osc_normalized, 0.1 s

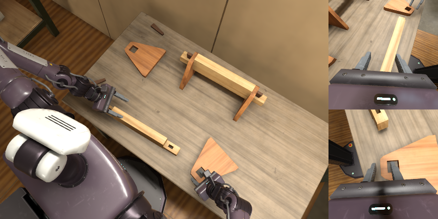R 330 -224 831, 5 57 -82, 100 -8 0, 38. L 297 200 924, 37 -63 -68, -87 -48 -3, 66. Base. Camera 152 -200 2017, 23 23 -94, 71 -70 0

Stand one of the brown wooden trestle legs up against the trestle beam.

[0.000, 0.000, 0.000, 0.000, 0.000, 0.000, 0.31, 0.000, -0.123, -0.026, 0.016, 0.016, -0.103, -0.19, 0.000, 0.000, 0.000]
